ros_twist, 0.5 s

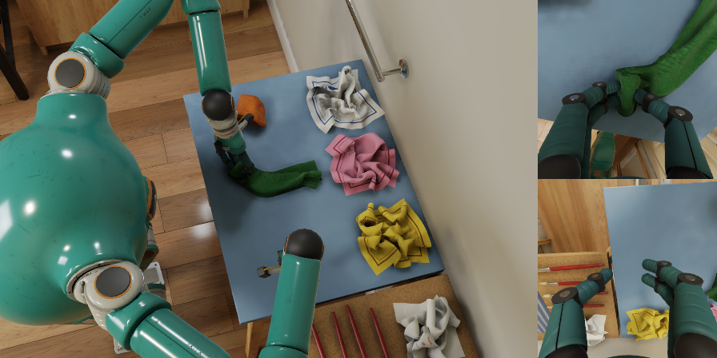R 429 -237 880, -1 0 -100, -1 100 0, 40, tips 0 -29 145, 12 28 147, -12 28 147. L 395 104 784, 15 -24 -96, 50 -82 28, 18, tips 0 18 145, 12 -17 147, -12 -17 147. Base. Camera 228 -532 2180, 15 38 -91, 96 -26 5

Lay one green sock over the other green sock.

right_twist: {linear: {x: 0.000, y: 0.000, z: 0.000}, angular: {x: 0.00, y: 0.00, z: 0.00}}
right_gripper: {position: 0.040}
right_thumb: {thumb_x: 0.000, thumb_y: 0.000, thumb_z: 0.000}
right_index: {index_x: 0.000, index_y: 0.000, index_z: 0.000}
right_middle: {middle_x: 0.000, middle_y: 0.000, middle_z: 0.000}
left_twist: {linear: {x: 0.006, y: -0.009, z: 0.002}, angular: {x: 0.00, y: 0.00, z: 0.00}}
left_gripper: {position: 0.000}
left_thumb: {thumb_x: 0.000, thumb_y: -0.014, thumb_z: 0.001}
left_index: {index_x: 0.000, index_y: 0.014, index_z: 0.000}
left_middle: {middle_x: 0.000, middle_y: 0.017, middle_z: 0.001}
cmd_vel: {linear: {x: 0.000, y: 0.000}, angular: {z: 0.000}}
